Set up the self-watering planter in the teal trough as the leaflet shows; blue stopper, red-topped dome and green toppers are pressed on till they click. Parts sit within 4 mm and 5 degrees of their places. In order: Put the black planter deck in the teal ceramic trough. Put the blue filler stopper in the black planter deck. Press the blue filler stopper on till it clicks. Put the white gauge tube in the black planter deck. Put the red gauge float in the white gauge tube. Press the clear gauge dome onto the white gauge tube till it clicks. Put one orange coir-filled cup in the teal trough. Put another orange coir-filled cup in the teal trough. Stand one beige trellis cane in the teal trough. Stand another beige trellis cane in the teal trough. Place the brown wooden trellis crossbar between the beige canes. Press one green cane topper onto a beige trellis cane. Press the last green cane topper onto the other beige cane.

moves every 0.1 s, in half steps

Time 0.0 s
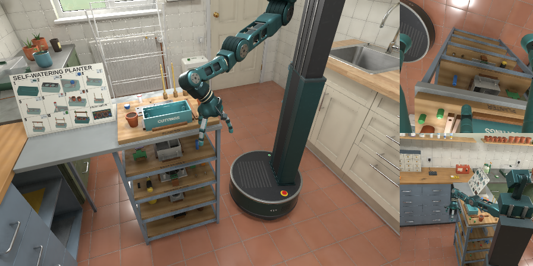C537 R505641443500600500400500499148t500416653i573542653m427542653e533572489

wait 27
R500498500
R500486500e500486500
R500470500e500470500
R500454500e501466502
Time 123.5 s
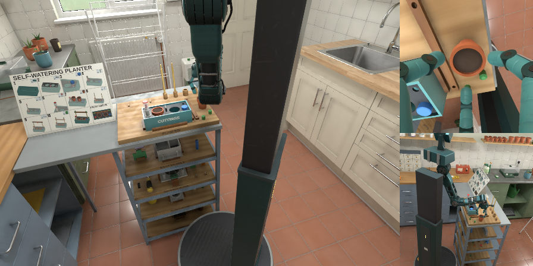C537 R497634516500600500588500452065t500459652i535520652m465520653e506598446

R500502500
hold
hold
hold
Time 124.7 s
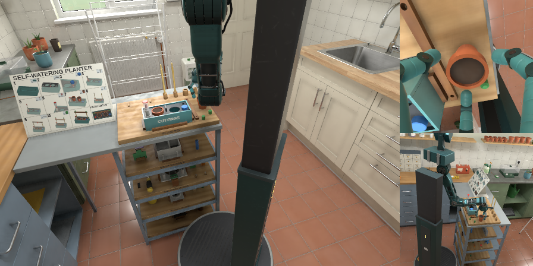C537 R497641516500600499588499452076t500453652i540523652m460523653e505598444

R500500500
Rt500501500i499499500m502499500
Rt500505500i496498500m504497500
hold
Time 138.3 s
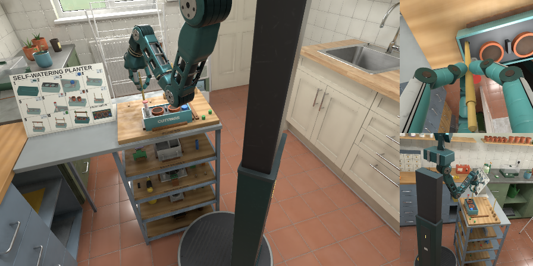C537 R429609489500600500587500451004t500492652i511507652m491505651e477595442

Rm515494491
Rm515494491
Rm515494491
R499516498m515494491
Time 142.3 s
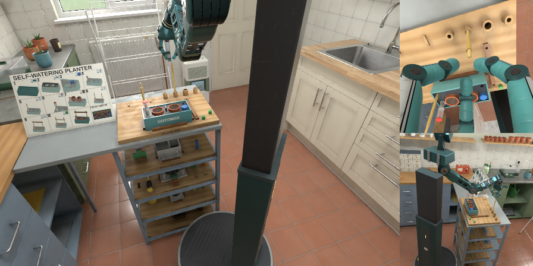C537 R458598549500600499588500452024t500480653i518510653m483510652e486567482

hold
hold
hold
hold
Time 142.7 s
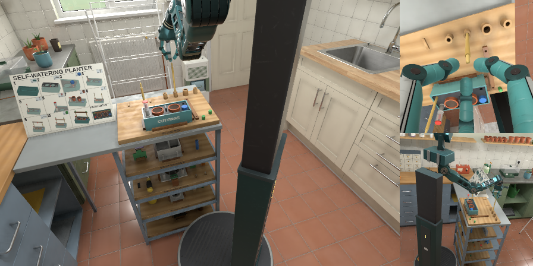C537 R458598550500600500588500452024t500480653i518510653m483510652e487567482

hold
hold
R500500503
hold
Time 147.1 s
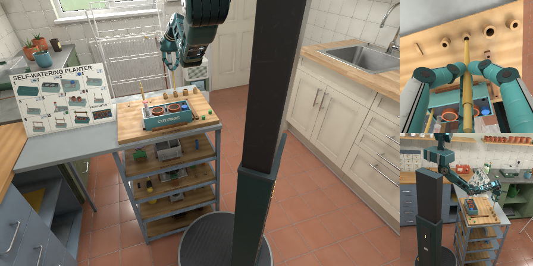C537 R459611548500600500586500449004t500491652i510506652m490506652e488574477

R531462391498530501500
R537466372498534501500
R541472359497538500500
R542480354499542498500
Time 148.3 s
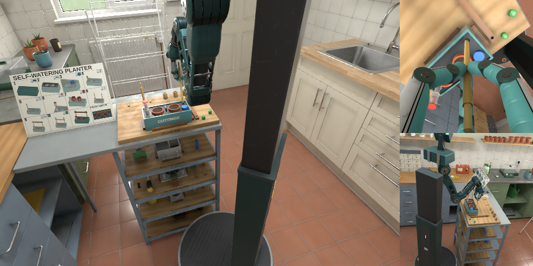C537 R473605501500600500555500416004t500491652i510506652m490506652e493598445

hold
R500506500
R500512500
R502514499
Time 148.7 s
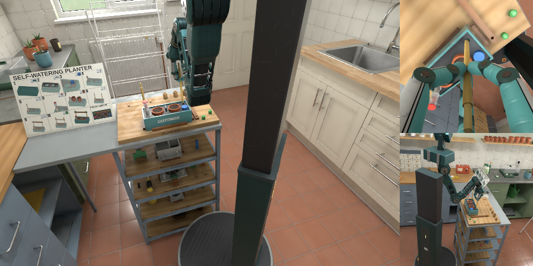C537 R473606501500600500555500417004t500491652i510506652m490506652e494598444

R502514499
R502518499
R502522499
R500534500
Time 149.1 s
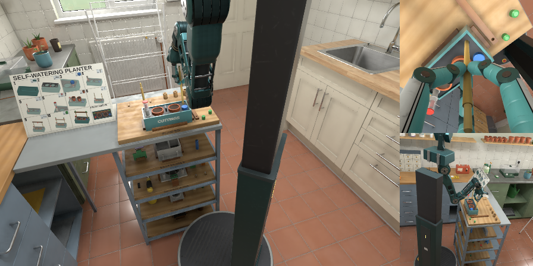C537 R473610501500600500555500417004t500491652i510506652m490506652e494599442

R501544502
R501548502
R501546502
R500536500
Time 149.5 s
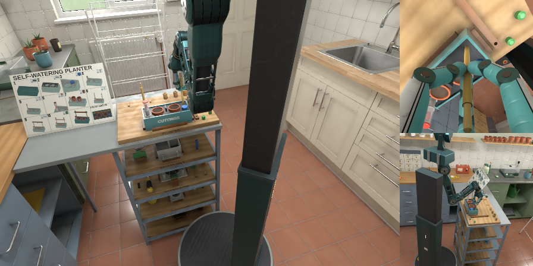C537 R473619501500600500555500417004t500491652i510506652m490506652e496601436

R500526500
hold
R500504500
hold
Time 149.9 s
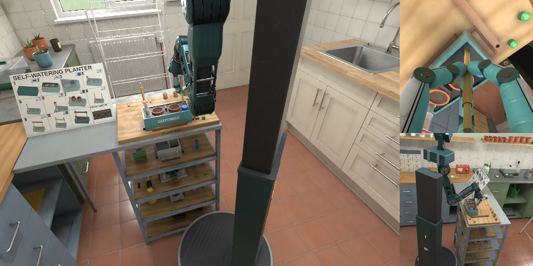C537 R473622501500600500555500417004t500491652i510506652m490505652e497601434

hold
hold
hold
Rt500510495i485492491m515492491
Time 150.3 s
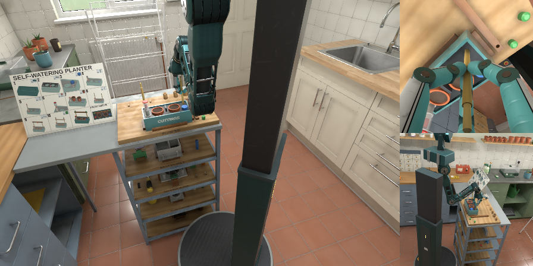C537 R473622501500600500555500417004t500491652i510506652m490505652e497602434

R500500500t500504498i494497497m506497497
Rt500499500i501500500m499500500
Rt500499500
Rt500499500i501501500m499501500
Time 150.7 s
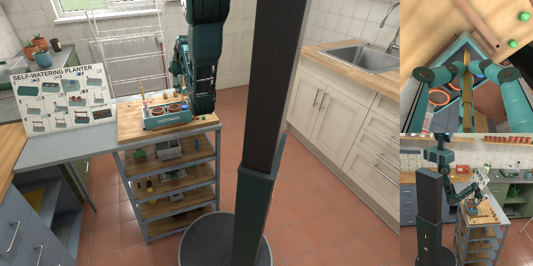C537 R473622502500600500555500417008t500489652i511506653m489506653e497601434

R500496500t500498500i502501500m498501500
R500472500t500495500i504502500m496502500
R500444500t500489500i508505500m492505500
R500422500t500485500i512507500m488507500
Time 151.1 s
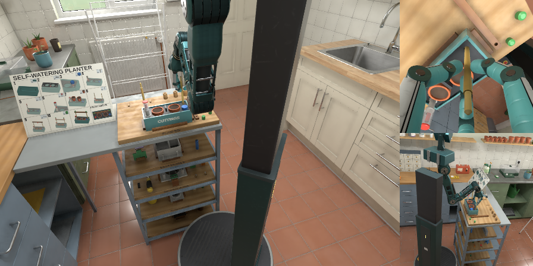C537 R473617501500600500555500417017t500483652i515508653m485508653e496601437

R500420500t500485500i513507500m487507500
R504444502500496500500
R510482503500486500500t500495500
R525530507497460500500
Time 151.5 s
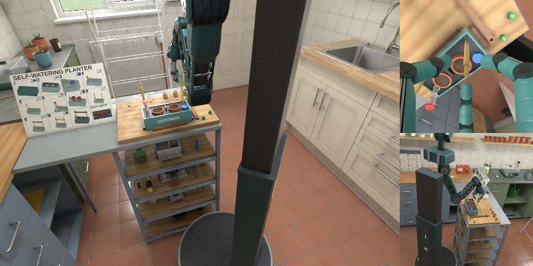C537 R474605502500600501558501419045t500469653i527515653m473515653e494598445

R536564516497436500500
R531578534497422502500
R518576551498420504500
R511574561500420503500
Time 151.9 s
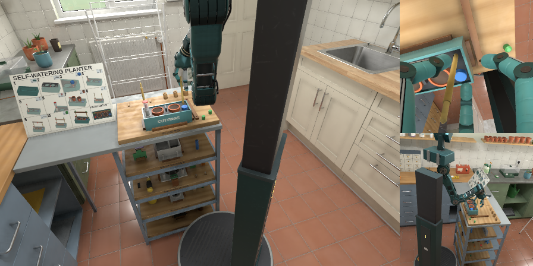C537 R480619508500600498590500457047t500468653i527516653m473516653e500598446

R511578558501418502500
R512584545503420500500
R512592528503424500500
R514596512503440500500
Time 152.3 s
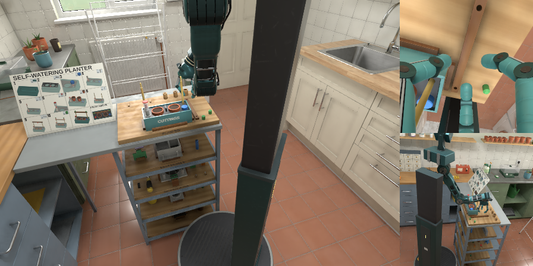C537 R482637517500600498599500511047t500468653i527516653m473516653e501593456

R511592505503458500500
R506572501503478500500
R502548499
R500524500
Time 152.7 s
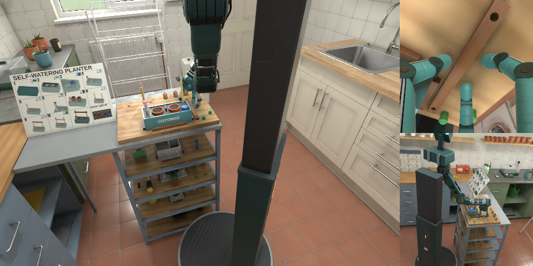C537 R483652518500600499595500530047t500468653i527516653m473516653e501592458

R500508500502500499500
hold
hold
Rt500502500i499499500m501499500
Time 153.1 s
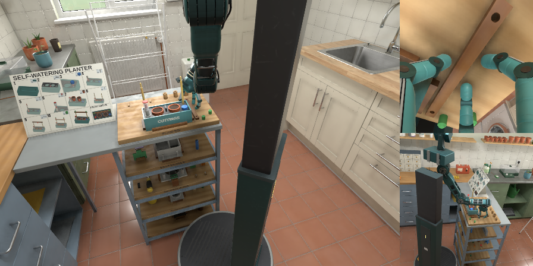C537 R483653518500600500595500531047t500468653i527516652m473516653e501592458

Rt500505500i496497500m504497500
Rt500505500
Rt500505500i496497500m504497500
Rt500505500i496497500m504497500
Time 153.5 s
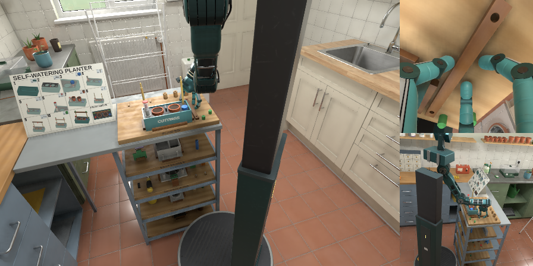C537 R483653518500600500595500531038t500473653i524514652m476514652e501592458

Rt500505500i496497500m504497500
Rt500505500i496497500m504497500
Rt500505500i496497500m504497500
Rt500505500i496497500m504497500
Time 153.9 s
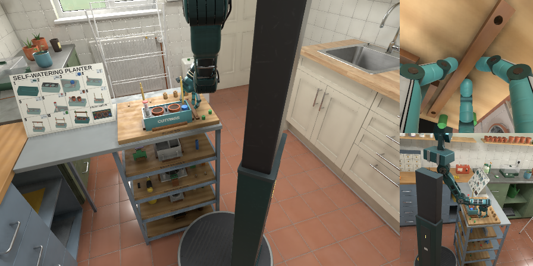C537 R483653518500600500595500531028t500478653i520511653m481511653e501592458

Rt500501500i495497500m505497500
Rt500500499i495497499m500500499
Ri494497499
Ri494497499
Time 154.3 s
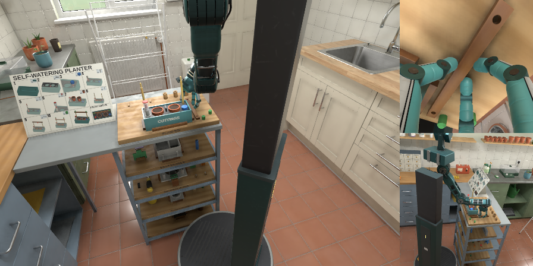C537 R483653518500600500595500531025t500477653i517510653m482510652e501592458

Ri499499499
Rt500507497i493496496m507496497
Rt500514494i486492492m515491493
R499500498t500518492i480488488m520489489
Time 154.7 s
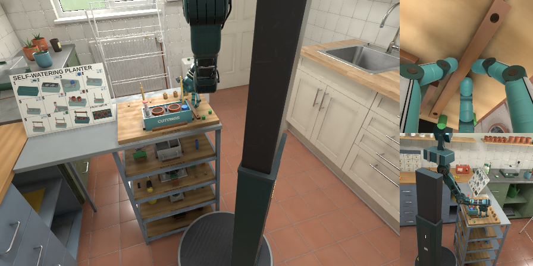C537 R483653518500600500595500531019t500478652i513508651m485508650e501592458

R496482505501496502500i483490490m515491492
R490458517505488504500i487492492m510494494
R467448547512466504500i489492493m507495496
R445456575518440505500i490492493m507495496
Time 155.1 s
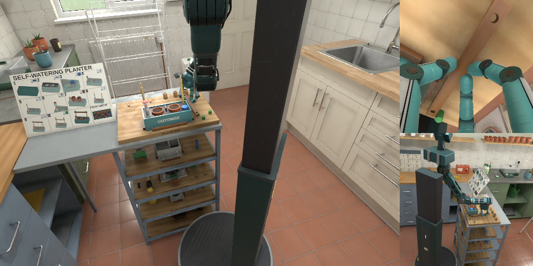C537 R481646522498600504591500541014t500476653i509505650m490506648e500589461

R437474581519422503500i491492493m506494496
R443490569520416501500i491491493m506494496
R456500545518414495500t500520491i491491494m506493496
R466502529519414492500i492490494m505493496
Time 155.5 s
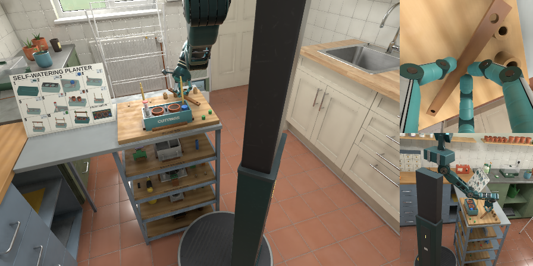C537 R469643537492599515555492583014t500477653i509505650m490506649e493574478

R474500516518414487500i492490494m505492497
R478498510519416485500i493489493m504492496
R481496508517416483500i493488493m504492496
R483496507515416480500t500519492i486492491m511493493
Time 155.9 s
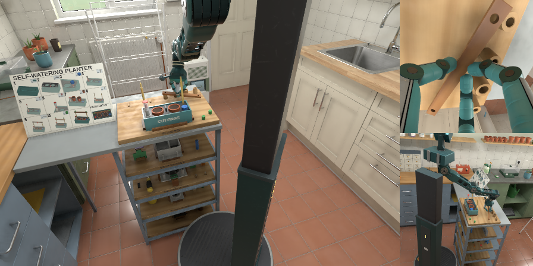C537 R464643540491597522497478597014t500477653i509505650m490506649e485566482

R485494506511414478500
R485490503508416477500
R487484499504416478500
R487482495500416476500
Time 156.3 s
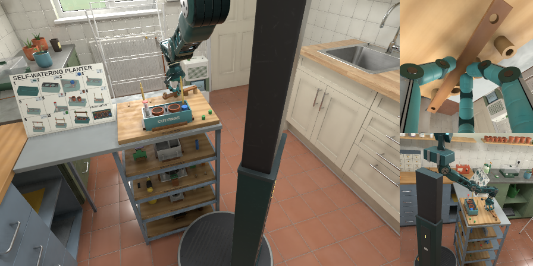C537 R461641541491597523439477576012t500476654i508505649m492505648e478566480

R487478492500416476500
R486474490498414477500
R487468482495414479500
R488460476496414481500
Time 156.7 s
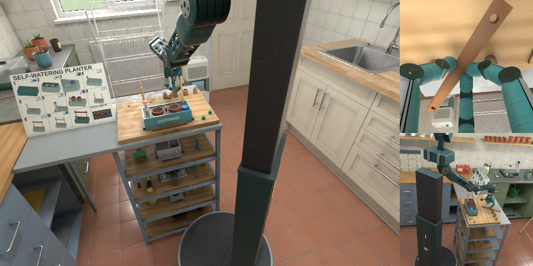C537 R459636538495598517404490527012t500476654i508505649m492505648e473572474

R493456469495414482500
R494450463496414483500
R495446457495414486500
R493442451494414487500
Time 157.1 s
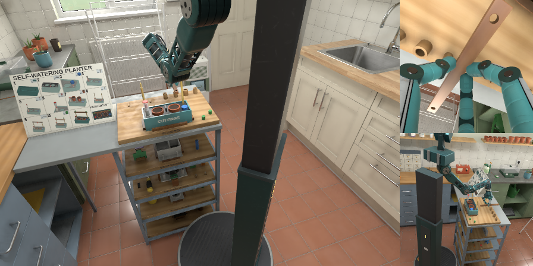C537 R457626531497599512406501467012t500476654i508505649m492505648e474583463

R495438447494412487500
R495438445495412489500
R496438442496412491500
R495434437497412492500
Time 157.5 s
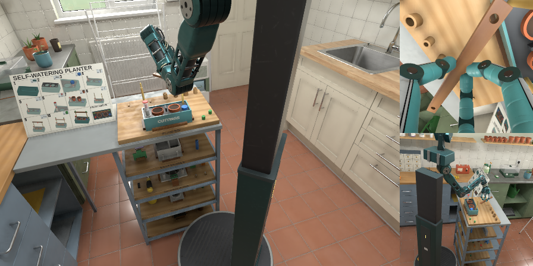C537 R457613520500600507443506418012t500476654i508505649m492505648e477590453

R497436433495412493500
R498438428495412493500
R499450422497416495500
R500462420496426498500
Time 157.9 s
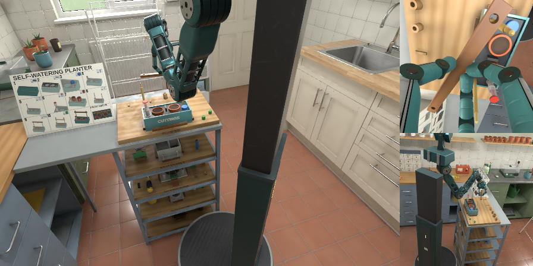C537 R456600505500600506500506400012t500476654i508505649m492505648e480594448

R502482430496446501500
R504496446497466502500
R503506469497484502500t500520491i489492492m508494494
R501504487
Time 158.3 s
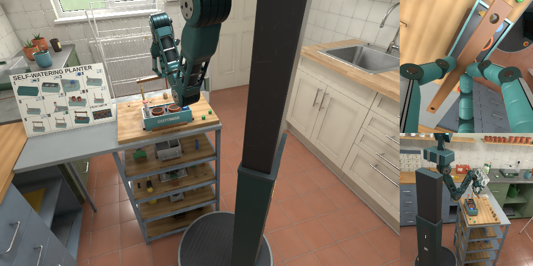C537 R457598494498600505528505404012t500476654i508505649m492505648e483596443

hold
hold
hold
Ri489492492m508494494
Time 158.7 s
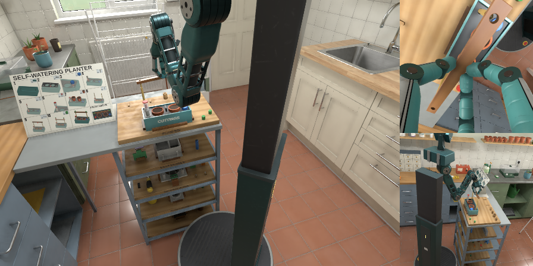C537 R457599494498600504528504404012t500476654i508505649m492505648e483596443

Ri489492492m508494494
Ri489492492m508494494
R500500500502500503500i489492492m508494494
R499502498506498508500i489492492m508494494
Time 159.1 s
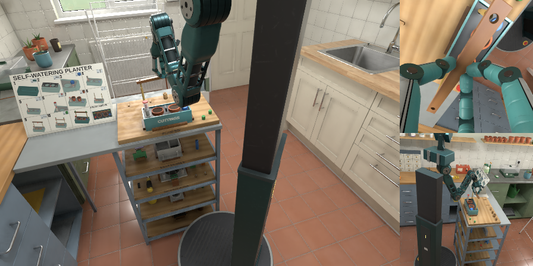C537 R457599494498600504528505404012t500476654i508505649m492505648e483597443

R500506497509498513500i489492492m508494494
R502506496511500512500i489492492m508494494
R502504496510500510500i489492492m508494494
Ri489492492m508494494
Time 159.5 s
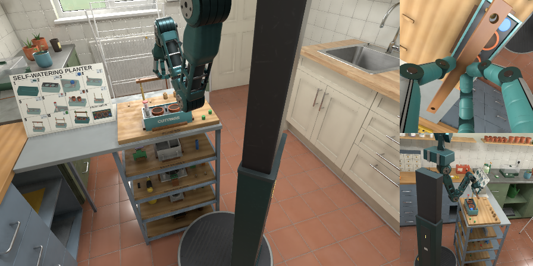C537 R457600493489599511528514405012t500476654i508505649m492505648e487599438

Ri489492492m508494494
Ri489492492m508494494
Ri489492492m508494494
Rt500521490i489492492m508494494
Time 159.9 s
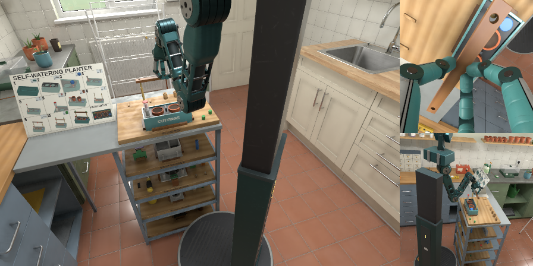C537 R456600493489599511528514405012t500476654i508505649m492505648e487599438

Ri489491492m508494494
Ri489491492m507494494
R500504500501500502500i489491492m507493494
R497510500502500503500t500520491m509495494
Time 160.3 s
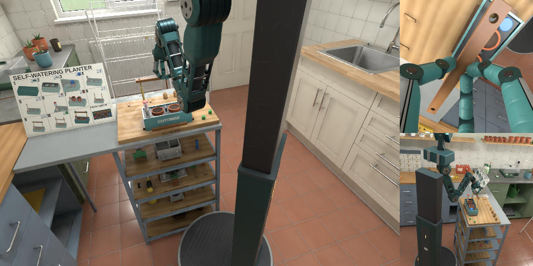C537 R457600493488599512528515405012t500476653i508505649m492505648e488600437

R500518500501500502500
R501526502496500498500
R502528503
R502526503496500498500
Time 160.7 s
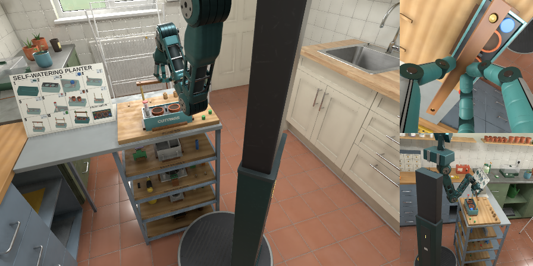C537 R457605494489599510528513405012t500476653i508504649m492505648e489601435

hold
R500506500
hold
hold
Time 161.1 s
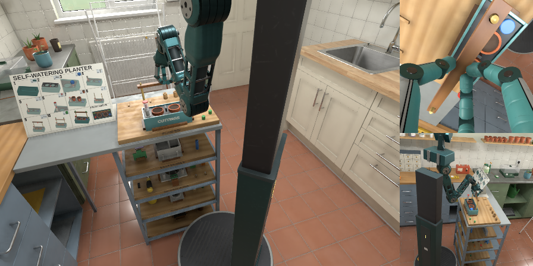C537 R457606494489599510528512405012t500475653i508504649m492505648e490601434

R500502500
hold
Rt500516493i492495494m505497497
Rt500493499i504503500m496503500
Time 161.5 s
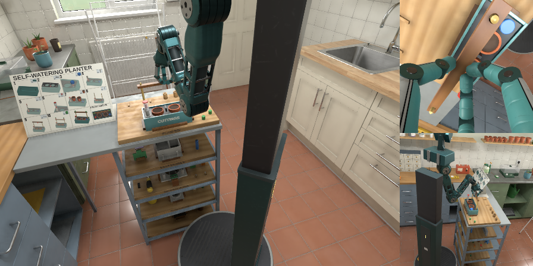C537 R457606494489599510528512405012t500475653i508504649m492505648e490601434

Rt500495498
Rt500495498i504503500m496503500
Rt500493499i504503499m496503499
Rt500497501i506504502m492504503
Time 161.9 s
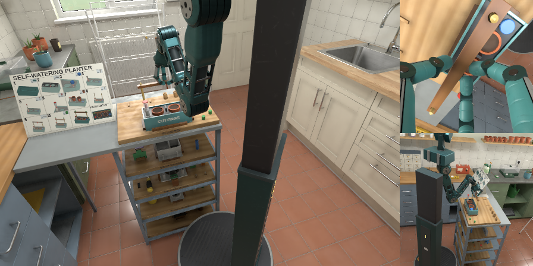C537 R457607494489599510528512405023t500469651i512507648m488507647e490601434

Rt500501501i506503503m495503503
Ri503502503m499501502
Rt500503500i501501502m501500502
hold
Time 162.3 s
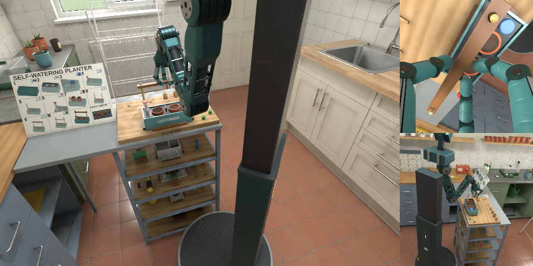C537 R457607494489599510528512405029t500470652i517510651m484509650e490601434

Rt500501500i500500501m500500502
Rm499500501
Rm499500501
hold
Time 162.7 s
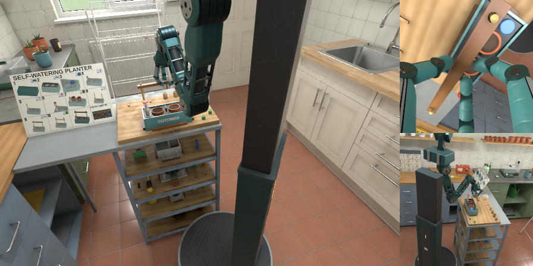C537 R457607494489599510528512405029t500471652i517510652m483510652e490601434

R500494500
R500476500
R500466500
R500478500
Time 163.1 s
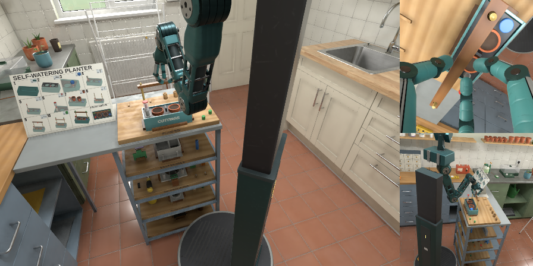C537 R457603494489599510528513405029t500471652i517510652m483510652e488600436

hold
hold
R531494510501510504500t500501500i503502500m497502500
R567492522501522512500t500505500
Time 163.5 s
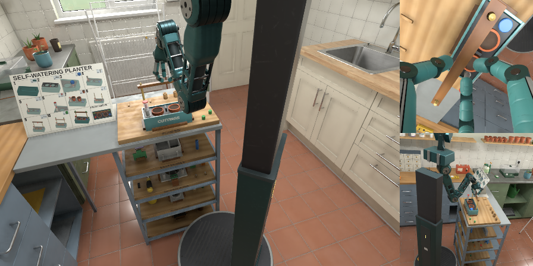C537 R458601494488599510526513404030t500471652i518510652m482510652e489600437

R609496531492530520500
R634510528482534523500t500505500
R638544513477542509500t500501499i496498498m504498498
R624582499476546490500t500501500i501500500m500500501
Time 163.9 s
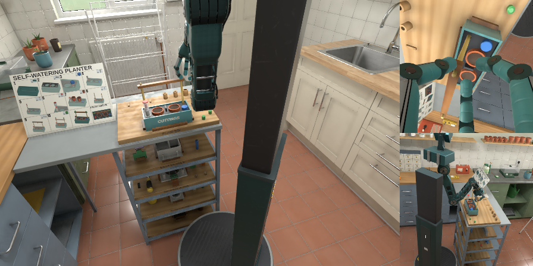C537 R483604500478597504500504400029t500476652i519511652m481511652e499600438

R603612497482542478500i501500500m499500500
R587626505492534474500i502501501m498501501
R572636508499524474500
R557634511501516477500
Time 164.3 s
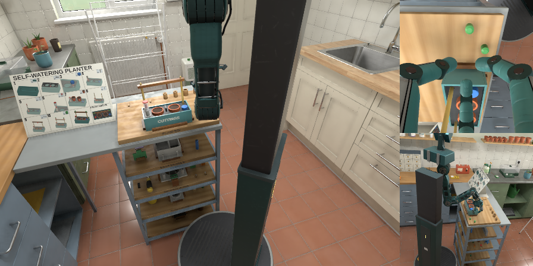C537 R502629500493600499476497403030t500477652i520512652m480511652e502603426

R535616508501510484500
R515592504501504492500
R501564502
R497542500
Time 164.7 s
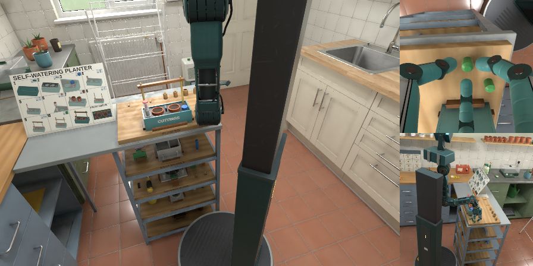C537 R507648501499600499471499404030t500477652i520512652m480512652e502604420

R497520500
hold
hold
hold
